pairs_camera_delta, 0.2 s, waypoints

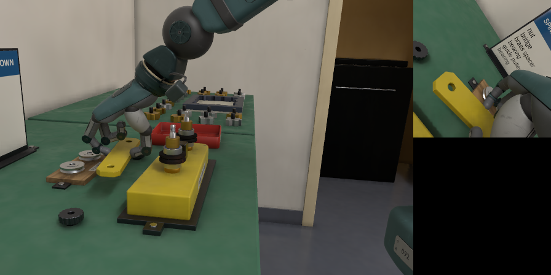R -147 34 592, -3 90 43, -100 -4 2, 19, tips 17 23 107, 17 69 108, 6 45 63. Camera 245, 4 -96 -26

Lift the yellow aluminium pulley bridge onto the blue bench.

position x=-10 y=+35 z=+7 rotation rx=+0.0 ry=-0.4 rz=+0.3 grip=-15 thumb thumb_x=+1 thumb_y=+10 thumb_z=-3 index index_x=+2 index_y=-11 index_z=-5 middle middle_x=+0 middle_y=+0 middle_z=+0
